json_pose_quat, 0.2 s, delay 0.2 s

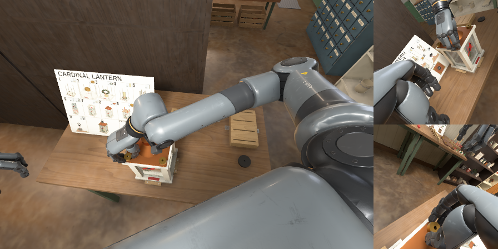R 387 66 1065, 1 4 -100, 15 99 4, 18, tips 16 28 124, 25 61 126, 6 65 125, -13 41 66. L 385 329 1168, -1 1 -100, -50 87 1, 45, tips 17 -16 123, 26 -77 125, 6 -77 125, -13 -40 66. Base. Head -23 57. Camera 114 -27 1595, 50 -21 -84, -39 -92 0
{"right": {"position": [0.387, 0.066, 1.065], "rotation": [0.003, 0.075, 0.997, 0.021], "gripper": 0.018, "thumb": [0.016, 0.028, 0.124], "index": [0.025, 0.061, 0.126], "middle": [0.006, 0.065, 0.125], "ring": [-0.013, 0.041, 0.066]}, "left": {"position": [0.385, 0.329, 1.168], "rotation": [0.002, 0.258, -0.966, -0.003], "gripper": 0.045, "thumb": [0.017, -0.016, 0.123], "index": [0.026, -0.077, 0.125], "middle": [0.006, -0.077, 0.125], "ring": [-0.013, -0.040, 0.066]}, "base": [0.000, 0.000, 0.000], "head": [-0.401, 1.001]}

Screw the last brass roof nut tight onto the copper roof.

{"right": {"position": [0.388, 0.067, 1.065], "rotation": [0.004, 0.183, 0.983, 0.020], "gripper": 0.000, "thumb": [0.020, 0.059, 0.112], "index": [0.024, 0.047, 0.120], "middle": [0.006, 0.049, 0.119], "ring": [-0.013, 0.041, 0.062]}, "left": {"index": [0.027, -0.077, 0.125]}}
